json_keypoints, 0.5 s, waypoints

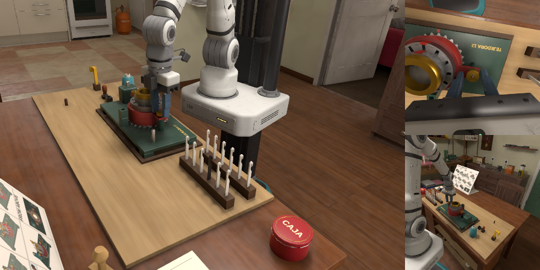R 444 89 108, 0 0 -100, 3 100 0, 34. Camera 1035 734 527, -67 -55 -49, -65 75 5
{"arm": {"points": [443.6, 88.6, 228.1, 442.8, 61.7, 108.0, 444.2, 116.1, 108.1]}}

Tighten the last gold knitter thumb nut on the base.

{"arm": {"points": [443.8, 88.9, 227.9, 442.0, 78.4, 107.9, 444.9, 98.3, 107.8]}}
